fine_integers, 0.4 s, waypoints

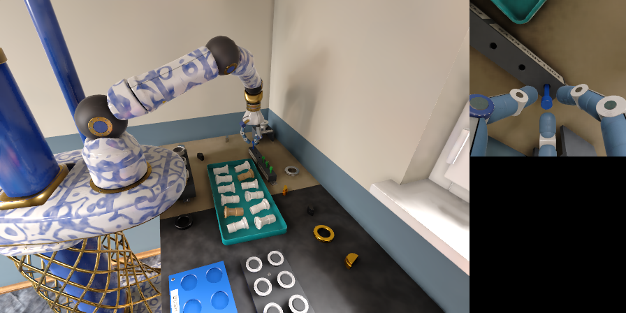R 508 353 853, 1 1 -100, -33 94 0, 24, tips 0 -20 146, 17 9 147, -18 10 146. Base. Camera 311 -570 1354, 10 84 -53, 99 -14 -3
50797,35303,85262,-5191,30869,83,2427,0,-2041,14630,1669,938,14699,-1812,1034,14642,0,0,0

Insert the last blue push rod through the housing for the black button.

50803,35300,85265,-5190,30869,81,1101,0,-1413,14629,1040,563,14638,-1209,728,14643,-6,15,1
